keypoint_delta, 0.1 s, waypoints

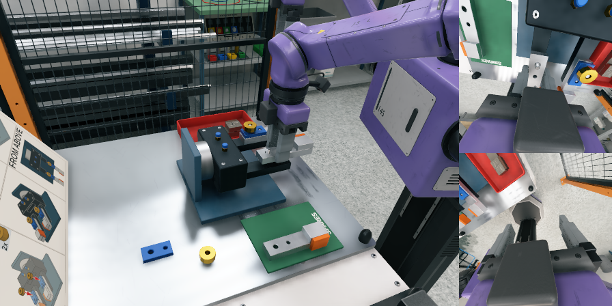R 154 268 839, 0 100 0, -4 0 100, 94. L 119 398 534, 0 100 0, -36 0 93, 30. Base. Camera 502, 3 61 79, 100 -5 0

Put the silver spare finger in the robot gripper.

R501500501 L500508500504500489497500510 B500500500
